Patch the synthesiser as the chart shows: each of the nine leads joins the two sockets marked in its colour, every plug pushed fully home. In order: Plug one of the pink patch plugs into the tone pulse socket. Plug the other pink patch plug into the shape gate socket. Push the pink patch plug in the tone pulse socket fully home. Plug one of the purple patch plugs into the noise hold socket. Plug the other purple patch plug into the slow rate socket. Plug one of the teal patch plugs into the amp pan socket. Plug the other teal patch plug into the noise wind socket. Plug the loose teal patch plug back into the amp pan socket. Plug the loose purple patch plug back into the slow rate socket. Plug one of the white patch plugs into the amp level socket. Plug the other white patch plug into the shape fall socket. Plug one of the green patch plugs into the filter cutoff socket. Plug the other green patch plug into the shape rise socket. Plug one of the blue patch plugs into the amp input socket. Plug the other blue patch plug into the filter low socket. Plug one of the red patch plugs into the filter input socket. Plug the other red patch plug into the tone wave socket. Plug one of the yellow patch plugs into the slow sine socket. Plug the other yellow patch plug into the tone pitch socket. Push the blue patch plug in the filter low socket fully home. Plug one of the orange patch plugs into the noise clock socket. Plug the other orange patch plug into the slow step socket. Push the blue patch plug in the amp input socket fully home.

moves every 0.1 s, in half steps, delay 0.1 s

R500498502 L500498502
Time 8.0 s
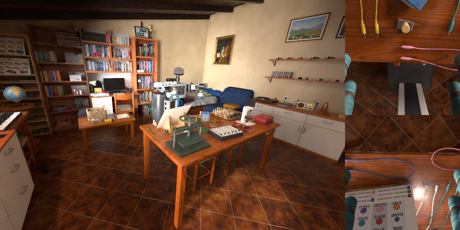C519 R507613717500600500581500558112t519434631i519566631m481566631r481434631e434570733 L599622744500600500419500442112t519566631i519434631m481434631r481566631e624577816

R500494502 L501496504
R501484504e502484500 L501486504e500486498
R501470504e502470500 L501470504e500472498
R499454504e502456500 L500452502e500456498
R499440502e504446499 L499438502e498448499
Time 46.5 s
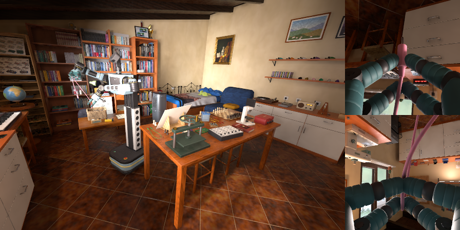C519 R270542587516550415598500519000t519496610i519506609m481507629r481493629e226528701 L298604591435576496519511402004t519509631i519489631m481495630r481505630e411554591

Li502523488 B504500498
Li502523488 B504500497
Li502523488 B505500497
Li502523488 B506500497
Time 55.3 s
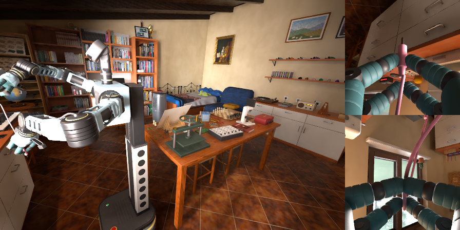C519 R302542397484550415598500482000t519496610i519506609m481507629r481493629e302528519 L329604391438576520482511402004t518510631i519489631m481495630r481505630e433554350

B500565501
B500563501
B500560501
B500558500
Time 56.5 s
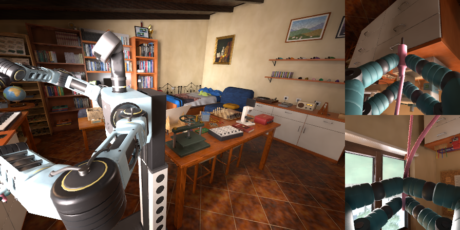C519 R342542338484550415598500482000t519496610i519506609m481507629r481493629e341528461 L370604332438576520482511402004t518510631i519489631m481495630r481505630e474554292

B500530500
B500527500
B500523501
B500518501
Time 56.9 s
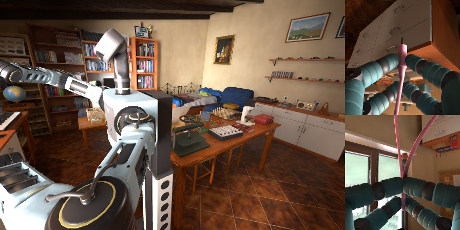C519 R349542328484550415598500482000t519496610i519506609m481507629r481493629e349528450 L377604321438576520482511402004t518510631i519489631m481495630r481505630e482554281

B500514500
B500511500
B500507500
hold
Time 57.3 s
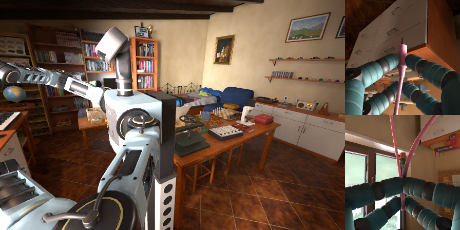C519 R353542322485550415598500482000t519496610i519506609m481507629r481493629e353528444 L381604316438576520483511402004t518510631i519489631m481495630r481505630e485554276

hold
hold
hold
Lt501487494i499523488
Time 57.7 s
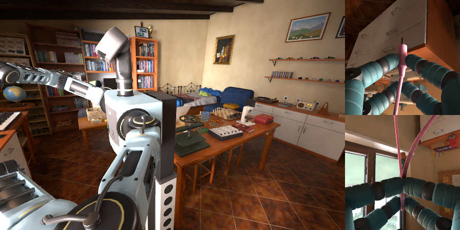C519 R354542322485550415598500482000t519496610i519506609m481507629r481493629e353528444 L381604315438576520483511402004t518510631i519489631m481495630r481505630e486554276

Li499523488
Li499523488
Li499523488
Li499523488
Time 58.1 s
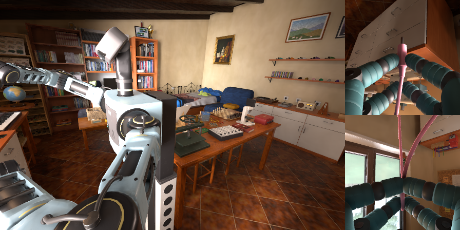C519 R354542322485550415598500482000t519496610i519506609m481507629r481493629e353528444 L381604315438576520483511402004t519510631i519489631m481495630r481505630e486554276

Li499523488
Li499523488
Li499523488
Li499523488
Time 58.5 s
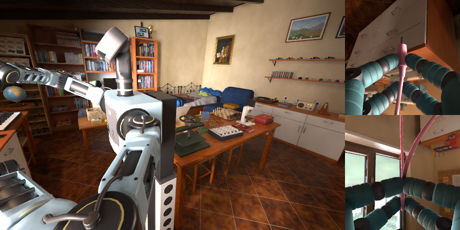C519 R353542322485550415598500482000t519496610i519506609m481507629r481493629e353528444 L381604315438576520483511402004t519510631i519489631m481495630r481505630e486554276

hold
hold
hold
hold
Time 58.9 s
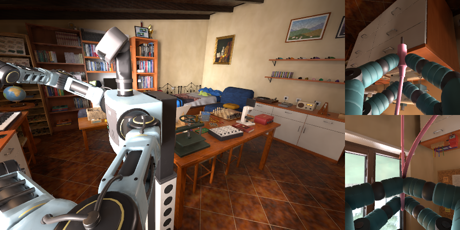C519 R354542322485550415598500482000t519496610i519506609m481507629r481493629e353528444 L381604315438576520483511402004t519510631i519489631m481495630r481505630e486554276

hold
hold
B495505495
B487514487
